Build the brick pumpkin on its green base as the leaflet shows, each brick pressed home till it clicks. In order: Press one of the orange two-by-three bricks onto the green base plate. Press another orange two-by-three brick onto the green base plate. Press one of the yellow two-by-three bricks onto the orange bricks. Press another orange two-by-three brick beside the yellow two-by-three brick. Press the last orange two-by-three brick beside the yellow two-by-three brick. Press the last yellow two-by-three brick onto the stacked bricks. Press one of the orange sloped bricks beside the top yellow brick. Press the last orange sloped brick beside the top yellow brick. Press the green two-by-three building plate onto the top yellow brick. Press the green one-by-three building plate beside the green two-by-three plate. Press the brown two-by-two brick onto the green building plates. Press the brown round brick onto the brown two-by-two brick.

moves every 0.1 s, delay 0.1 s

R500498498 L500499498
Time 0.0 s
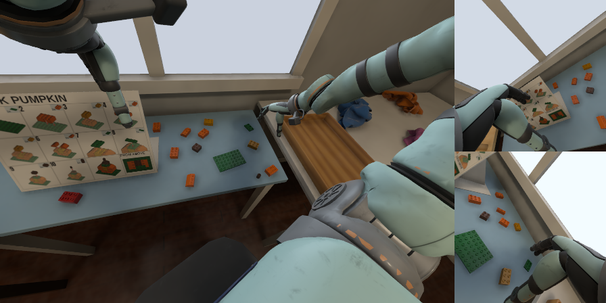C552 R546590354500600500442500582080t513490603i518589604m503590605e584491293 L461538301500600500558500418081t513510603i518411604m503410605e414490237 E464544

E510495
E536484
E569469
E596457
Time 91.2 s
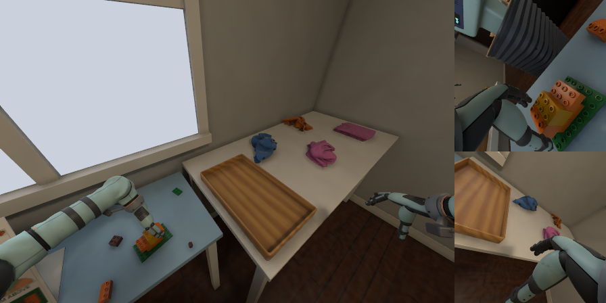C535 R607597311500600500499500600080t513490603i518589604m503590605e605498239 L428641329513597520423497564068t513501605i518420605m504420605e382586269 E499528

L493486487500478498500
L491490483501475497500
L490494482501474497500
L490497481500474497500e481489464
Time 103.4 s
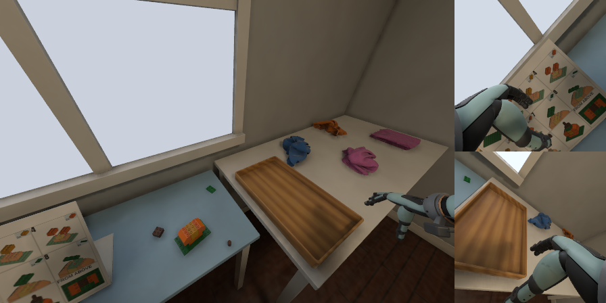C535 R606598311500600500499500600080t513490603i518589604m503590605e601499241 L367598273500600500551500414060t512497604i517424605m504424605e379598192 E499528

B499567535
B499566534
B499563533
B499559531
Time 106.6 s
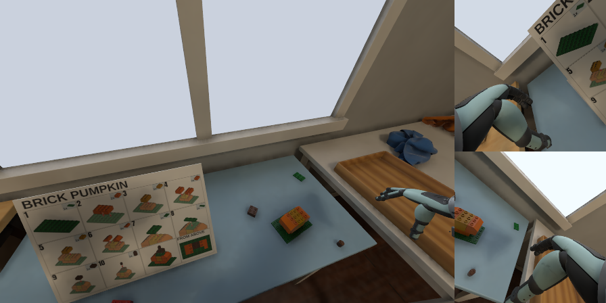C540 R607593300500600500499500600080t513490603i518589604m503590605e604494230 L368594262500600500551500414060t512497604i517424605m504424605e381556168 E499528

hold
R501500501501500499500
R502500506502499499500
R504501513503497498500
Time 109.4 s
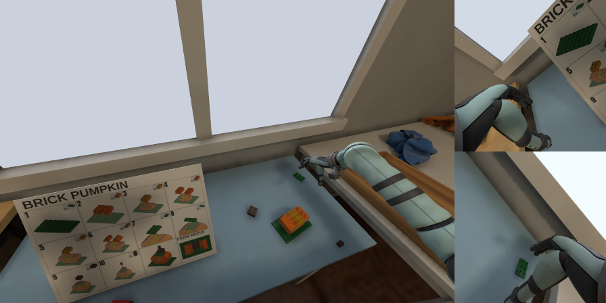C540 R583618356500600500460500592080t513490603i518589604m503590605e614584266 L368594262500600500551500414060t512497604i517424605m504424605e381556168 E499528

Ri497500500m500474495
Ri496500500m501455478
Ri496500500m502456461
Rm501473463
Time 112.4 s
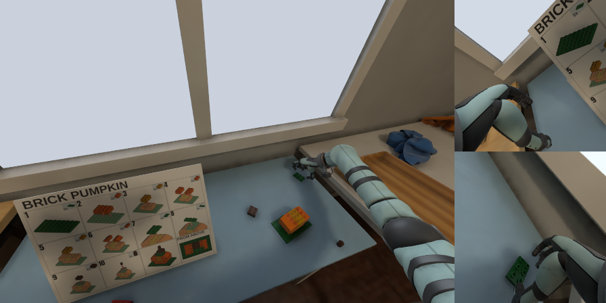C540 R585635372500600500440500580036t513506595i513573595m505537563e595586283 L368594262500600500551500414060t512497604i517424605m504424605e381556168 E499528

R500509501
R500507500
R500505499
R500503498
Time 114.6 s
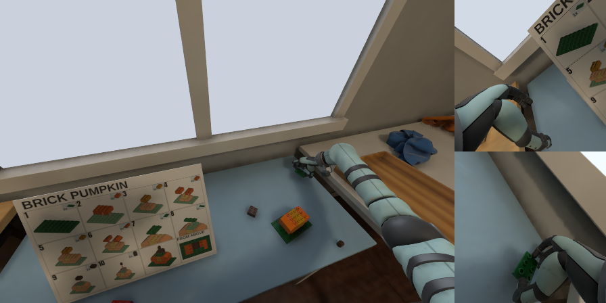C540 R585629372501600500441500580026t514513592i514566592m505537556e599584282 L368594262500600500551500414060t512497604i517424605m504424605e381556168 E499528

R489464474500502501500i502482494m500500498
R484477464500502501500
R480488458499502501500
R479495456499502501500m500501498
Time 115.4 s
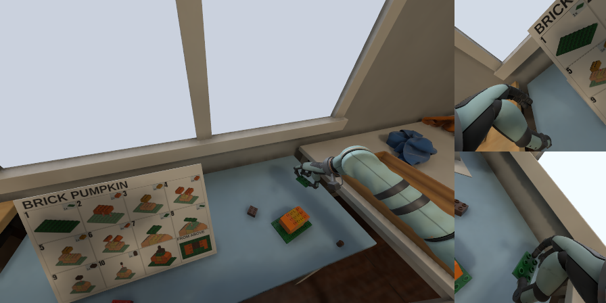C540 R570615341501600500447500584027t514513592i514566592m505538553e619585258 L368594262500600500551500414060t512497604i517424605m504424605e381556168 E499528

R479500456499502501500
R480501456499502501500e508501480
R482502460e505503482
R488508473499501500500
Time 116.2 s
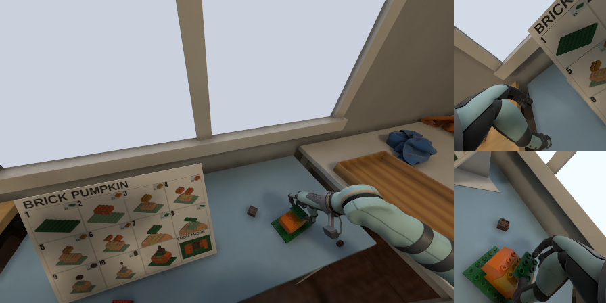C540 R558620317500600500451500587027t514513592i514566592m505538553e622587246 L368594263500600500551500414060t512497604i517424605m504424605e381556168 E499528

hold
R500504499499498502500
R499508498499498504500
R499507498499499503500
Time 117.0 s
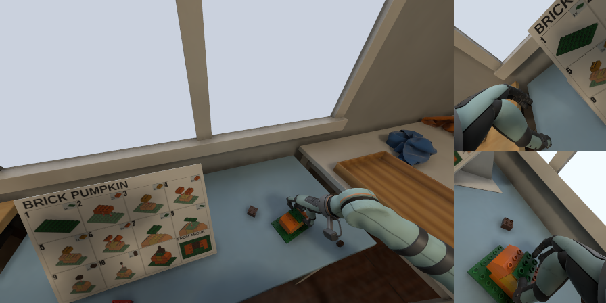C540 R558624316496600498449500586027t514513592i514566592m505538553e622589244 L368594263500600500551500414060t512497604i517424605m504424605e381556168 E499528

R500506499
R500508499
R500508499
hold
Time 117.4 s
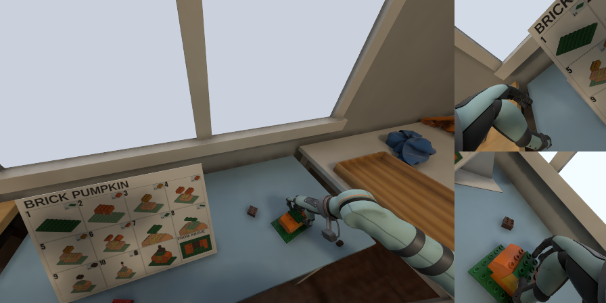C540 R558625317496600499449499586027t514513591i513567592m505538553e621590245 L368595263500600500551500414060t512497604i517424605m504424605e381556169 E499528

hold
R501503499
R501501499
R500500499
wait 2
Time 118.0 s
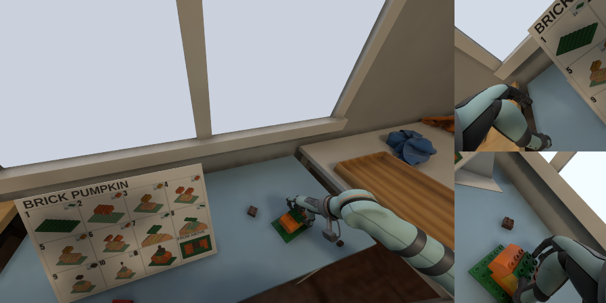C540 R558625316496600498449500586027t514513592i513567592m505538553e622590244 L368594263500600500551500414060t512497604i517424605m504424605e381556169 E499528

Li500499500m500501500
Lt500503501i499496501m500510499
Lt500508500i497491500m500526486
Lt500511499i496490499m501536467
Lt500510498i496491498m501528462
hold
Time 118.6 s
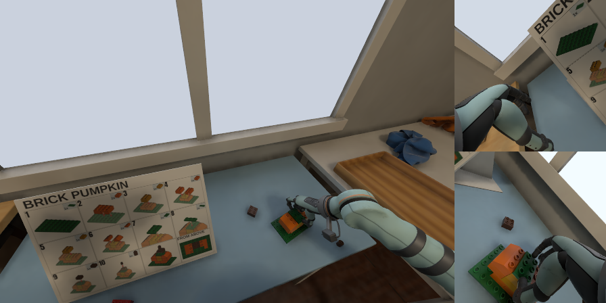C540 R558625316496600498449500586027t514513592i513567592m505538553e622590244 L368594263500600500551500414058t512506604i514415605m504456583e381556169 E499528

hold
Lm501501495
hold
hold
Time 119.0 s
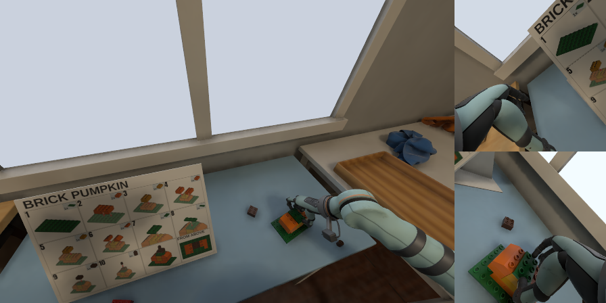C540 R558625316496600498449500586027t514513592i513567592m505538553e622590244 L368594263500600500551500414061t512510603i513411604m505463563e381556169 E499528

hold
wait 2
R501499499t500514496i502485495 L500488501501500499500t500495502i500502501e499502501
Rt500506499i501493499 L499477505502502497500t501490499i500507502e495507507
R500498499t500499500i500501500 L497477517504509491500t501486494i500511497e488518517
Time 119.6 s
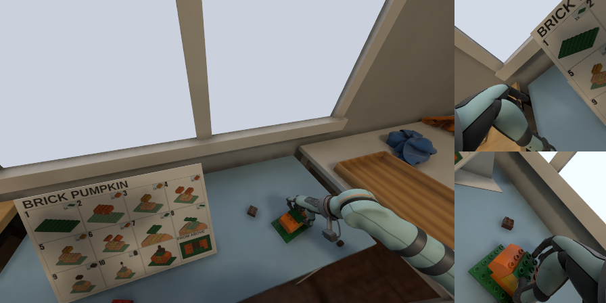C540 R558625316496600498449500586027t514513592i513567592m505538553e622590244 L367590264502600501550500413056t512507604i513413604m506463563e380558170 E499528

R500498499t499499500 L494483530507515486500t500488491i500511494e482521528
Rt499498501i500503500 L489497535507517485500t500496494i500507492e481517532
R500496500t500497501i500503500 L485508535506517487500t500498495i500503494e483515534
R500487499t501494503i500505503 L486517534504518489500t500497498i500502500e483514539
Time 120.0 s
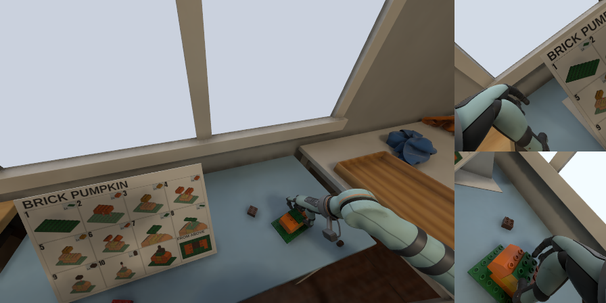C540 R558624316497600498449500586030t513511592i514569592m505538553e622589244 L364588278524597506527499404039t513496596i513425598m506463563e372565184 E499528

R502476498t500495503i499505504m500499504 L490523533502520491500t500491498i500508501m500500498e484513543
R511465494i499503503m500500505 L496526533501521493500t500500499i500501498m499500500
R522461489501499499500m500500505e517467488 L503527532501521495500
R534472483m500500505e518469470 L510526530501521497500m500500501
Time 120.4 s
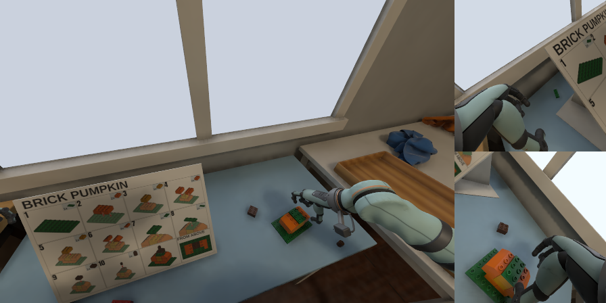C540 R563611314497600499449500586037t513506595i513573595m505537557e627578242 L362599293537593498495500400034t513492595i513429597m505464562e366570202 E499528

R544486478500500499500m500500504e515475457 L515526527500521498500
R549495476m500499504e509487451 L517524524500520498500
R549503477500500499500 L518522522500519498500
R543515480t500500499 L518522521499519498500
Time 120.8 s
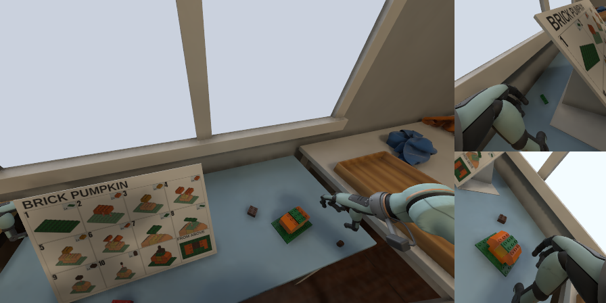C540 R582608305498600500448499586036t513506595i513573595m505537562e631572222 L369610304538591486465500407037t513494594i513427596m505463562e365574221 E499528

R535526483500500499500 L517524519499519497500
R521528490500500498500 L512527515498518496500
R508524496 L508529512498515497500
R501514498 L509525513499508499500
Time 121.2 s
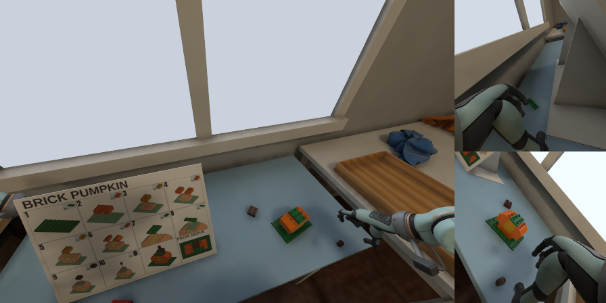C540 R591619300499600500448500586036t513506594i513573595m505536562e628579212 L374623311538588472441500419037t513494594i513427596m505463562e369581239 E499528

L514518515501501502500
L519510518504493505500
L524504523506488508500
L527502526506485510500
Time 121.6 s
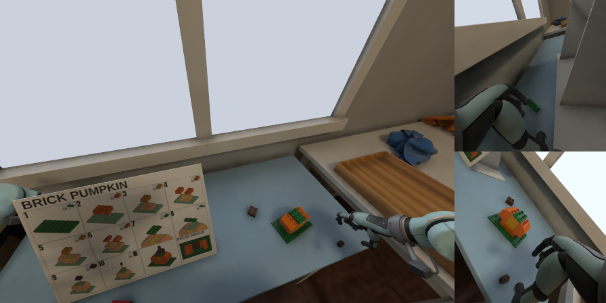C540 R591620300500600500448500586036t513506594i513573595m505536562e628580212 L382629320534592478446500416037t513494594i513427596m505463562e372586241 E499528

L527503528506485510500
L517508523505488508500
L504510515504491506500
L499506506
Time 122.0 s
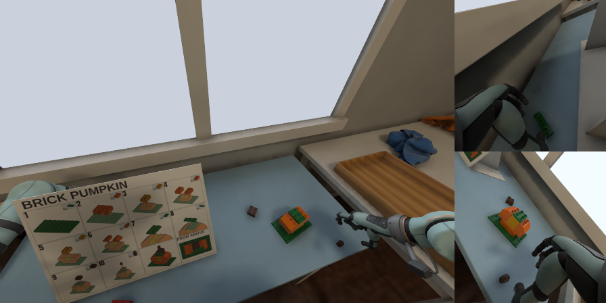C540 R591620300500600499448500586036t513506594i513573595m505536562e628580212 L389633330525596490462500407037t513494594i513427596m505463562e374590242 E499528

hold
hold
hold
L501502497500499500500
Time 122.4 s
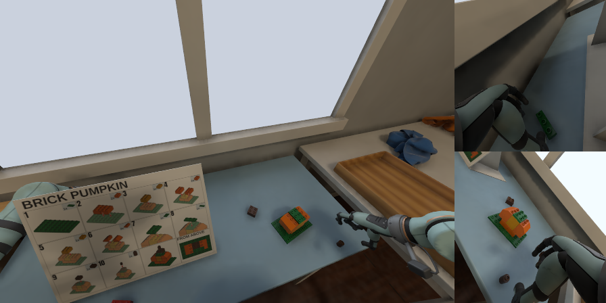C540 R591620300500600500448500586036t513506594i513573595m505536562e628580212 L389633331524597491463500407037t513494594i513427596m505463562e374590242 E499528

L501507496
L502509495500499500500
L502509495
L502508497
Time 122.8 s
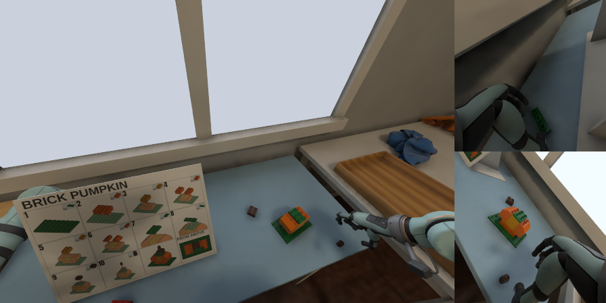C540 R591620300500600499448500586036t513506594i513573595m505536562e628580212 L389638329524597491465500406037t513494594i513427596m505463562e375592240 E499528

L502507498
L502505499
L501502499
L501500499
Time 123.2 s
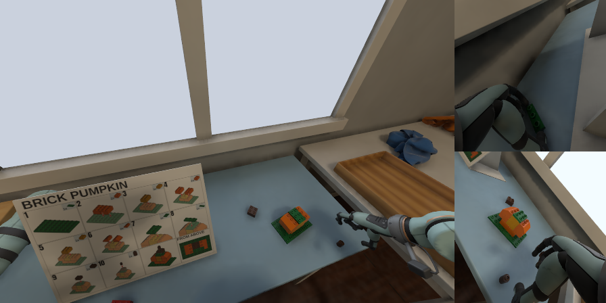C540 R591620300500600500448500586036t513506594i513573595m505536562e628580212 L390640329524597491465500406037t513495594i513427595m505463562e375593240 E499528

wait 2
L501502499t500498498i500503497
L501503499t500495497i500505496
L501503499t500495497
L500503499t500494498i501504498
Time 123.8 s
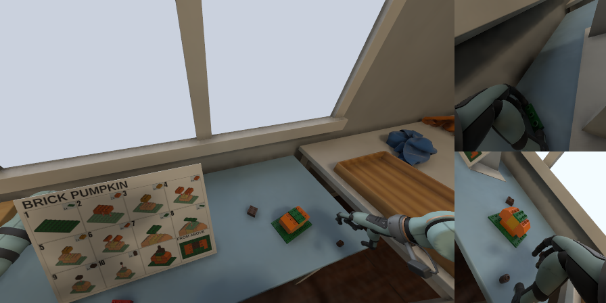C540 R591620300500600500448500586036t513506594i513573595m505536562e628580212 L390641329524597491465500406031t513491591i513431592m505463562e376594240 E499528

Li501504499
Lt499499500i500502500
Lt499495500i501507499m500500499
L501500499t499491499i501512498m500500497
L501498499t500487498i502514496
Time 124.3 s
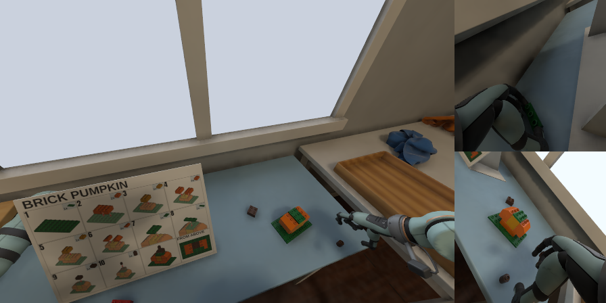C540 R591620300500600499448500586036t513506594i513573595m505536562e628580212 L390641329524597491465500406028t513489591i513434591m505463561e376594240 E499528

L499494499501500501500m500500497e501501499
L496486497501502502500t501486497i502513496m500500497
L490478494502505504500
L478473488504512508500m500500497
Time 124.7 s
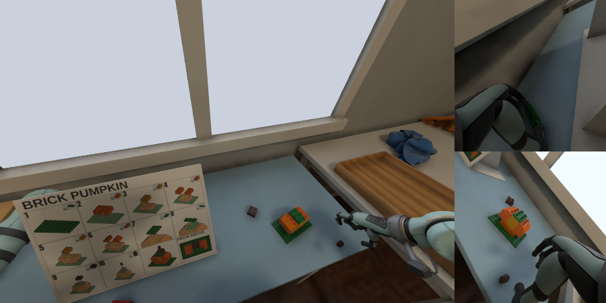C540 R591621300500600499448500586036t513506594i513573595m505536562e628580212 L388636328520598492461500408027t514488592i513434591m505463558e374592238 E499528

L467471483506518512500
L462474480508521513500
L461476479509522513500i502514496m500500498
L462473479509522510500
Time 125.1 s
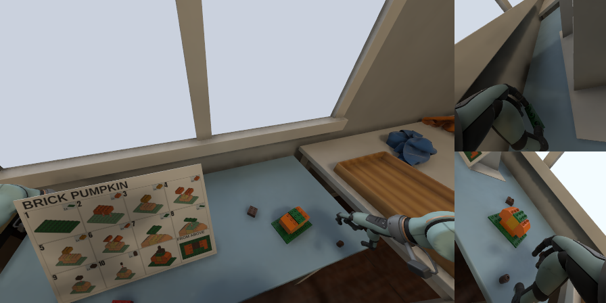C540 R591621300500600500448500586036t513506594i513573595m505536562e628580212 L372625320500600500435500424027t514488592i513434591m505463556e369584233 E499528

L468468481506520506500
L489461490497511498500m500499498
L512457500488501491500
L528459508484493487500
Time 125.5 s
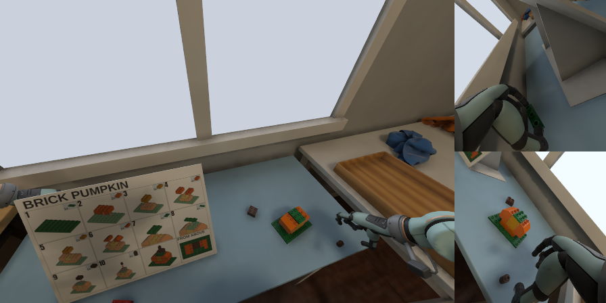C540 R591621300500600500448500586036t513506594i513573595m505536562e628580213 L367609316502600498423500436027t514488592i513434592m505463553e366573235 E499528

L536464511484489485500
L539468512485487484500
L540471512486487484500
L542473511488487484500
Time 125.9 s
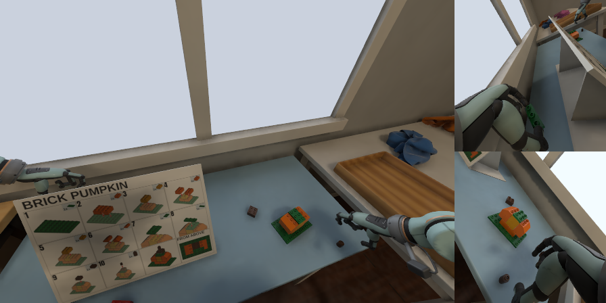C540 R591621300500600499448500586036t513506594i513573595m505536562e628580212 L384595321527594477436500423027t514488592i513434592m505462553e366565243 E499528

L543473511490487485500
L544474510491487486500
L544474510493488487500
L545474509495490489500
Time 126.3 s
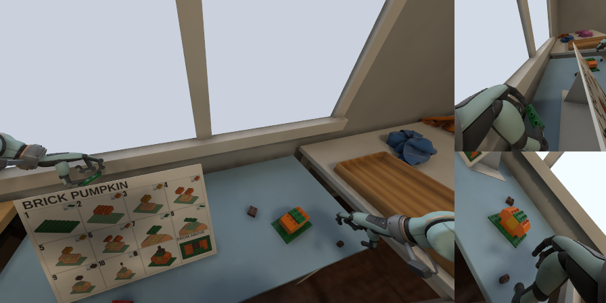C540 R591621300500600499448500586036t513506594i513573595m505536562e628580212 L403584325549582472452499413027t514488592i513434592m505462553e366562246 E499528

L546475507496492491500
L547476506498493494500
L547475505499494496500
L548476503500496498500
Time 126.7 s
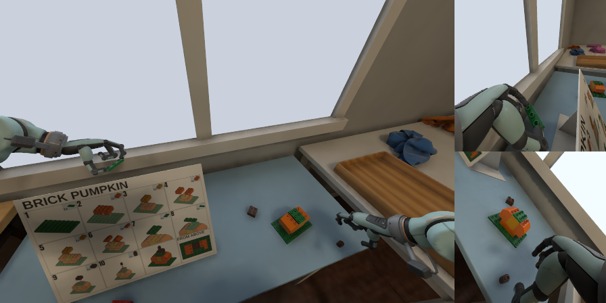C540 R591621300500600499448500586036t513506594i513573595m505536562e628580212 L424573328559577474461499408027t514488592i513434592m505462553e368560251 E499528

L549477503501497500500
L550477502502499502500
L551478500503500503500
L552480498503500504500
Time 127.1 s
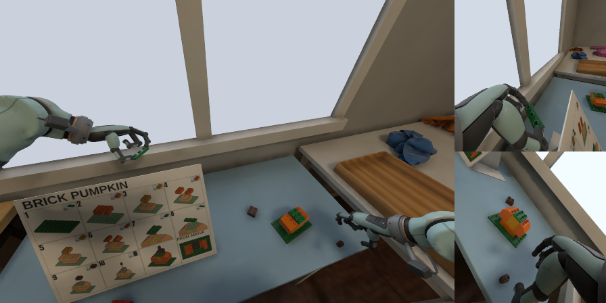C540 R591621300500600499448500586036t513506594i513573595m505536562e628580212 L445564329557579476463499407027t514488592i513434592m505462553e372556261 E499528

L552481498503501505500
L552483497503502506500
L553484497504502506500e529492537
L553485496504502505500
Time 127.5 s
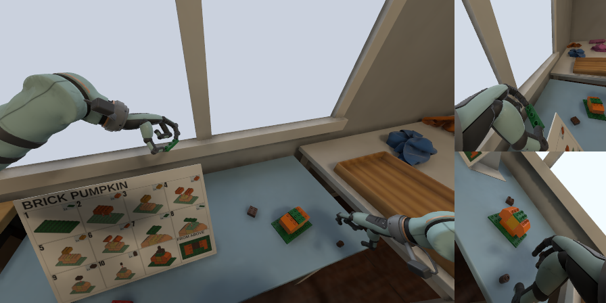C540 R591621300500600499448500586036t513506594i513573595m505536562e628580212 L468557329549585478461499408027t514488592i513434592m505462553e382551277 E499528

L552487495503502505500
L552490494503503505500
L553491494503503505500
L552493494503503505500
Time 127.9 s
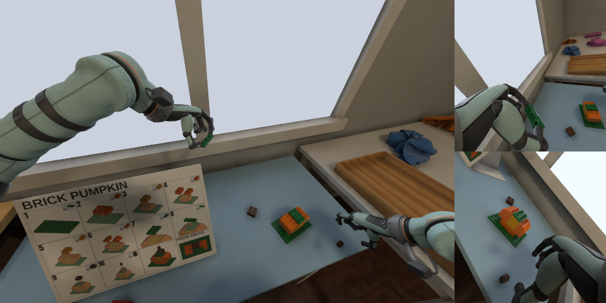C540 R591621300500600499448500586036t513506594i513573595m505536562e628580212 L491553327541589480457499410027t514488592i513434592m505462553e399544290 E499528

R500498499 L552496494503504505500
L552500493503505504500
L552504493503505504500e548496516
L550508493503506504500e549502513
